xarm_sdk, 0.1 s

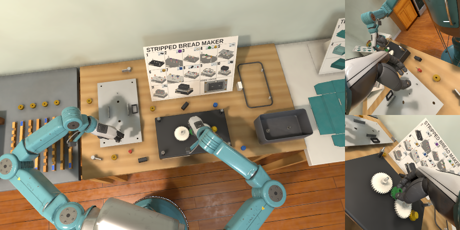R 554 -92 104, 1 -1 -100, 86 52 0, 10, tips 15 34 124, 24 60 125, 6 58 125. L 422 241 142, 0 0 -100, -14 99 0, 26, tips 15 -27 124, 24 -67 126, 7 -68 125. Base. Camera 247 -74 1195, 31 8 -95, 25 -97 0
right.set_servo_cartesian([553.8, -92.2, 103.6, 179.9, 0.4, 121.2])
right.set_gripper_position(84)
right.move_thumb(14.9, 34.5, 124.4)
right.move_index(23.8, 60.2, 125.5)
right.move_middle(6.4, 57.7, 125.2)
left.set_servo_cartesian([422.0, 241.1, 142.4, -180.0, 0.1, -172.0])
left.set_gripper_position(228)
left.move_thumb(15.1, -26.7, 124.5)
left.move_index(23.6, -67.4, 125.7)
left.move_middle(6.7, -67.5, 125.4)
base.move(0.0, 0.0, 0.0)

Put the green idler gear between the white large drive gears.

right.set_servo_cartesian([553.8, -92.2, 98.6, 179.9, 0.4, 121.1])
right.set_gripper_position(0)
right.move_thumb(14.5, 43.1, 122.0)
right.move_index(22.9, 56.0, 124.3)
right.move_middle(6.3, 53.5, 123.3)
left.set_servo_cartesian([421.9, 241.1, 142.4, -180.0, 0.1, -172.0])
left.set_gripper_position(226)
left.move_thumb(15.2, -26.5, 124.5)
left.move_index(23.5, -67.4, 125.7)
left.move_middle(6.7, -67.8, 125.3)
base.move(0.0, -0.2, 0.0)
